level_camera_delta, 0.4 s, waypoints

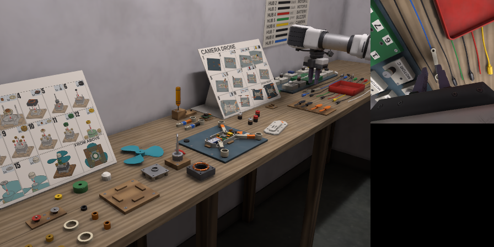R 645 452 1749, 0 100 0, 57 0 -82, 23. Base. Camera 504, 0 36 93, 100 0 0

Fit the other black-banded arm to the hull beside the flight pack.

R512537494500501500500 B500500500
